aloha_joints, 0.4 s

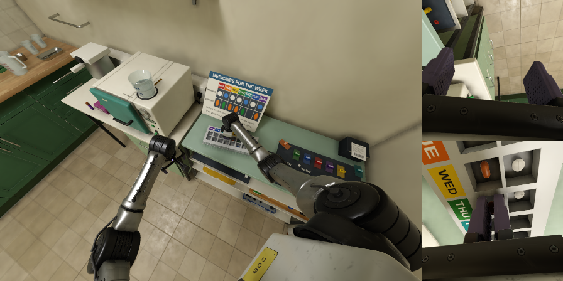R joints 19 23 4 69 20 -91 -42, 498 -453 923, 0 0 -100, -52 86 0, 8. L joints 51 -1 -64 74 45 -100 62, 512 -76 1077, 0 0 -100, 0 100 0, 94. Torso joints 582. Base. Camera 209 -45 1714, 37 -34 -87, -67 -74 0
[0.892, -0.017, -1.113, 1.299, 0.781, -1.744, 1.079, 1.00, 0.327, 0.394, 0.061, 1.206, 0.347, -1.581, -0.735, 0.09, 0.582, 0.000, 0.000, 0.000]

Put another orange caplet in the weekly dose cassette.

[0.892, -0.018, -1.113, 1.298, 0.781, -1.744, 1.079, 1.00, 0.325, 0.394, 0.061, 1.209, 0.345, -1.578, -0.734, 0.26, 0.582, 0.000, 0.000, 0.000]
